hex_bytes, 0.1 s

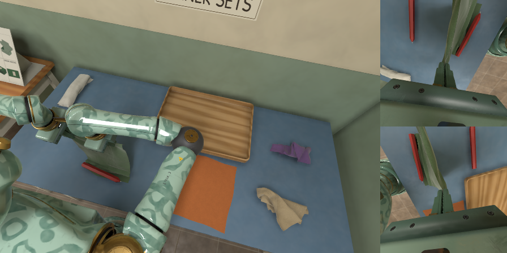R -254 643 323, 4 98 17, 24 -18 96, 2. L -413 649 354, 4 98 17, -23 18 -96, 2. Base. Camera 874, 4 85 53, 100 -5 0

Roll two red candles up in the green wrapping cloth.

80383883881D8107E8FFF7F97C48287F281A7FDFFF800800800
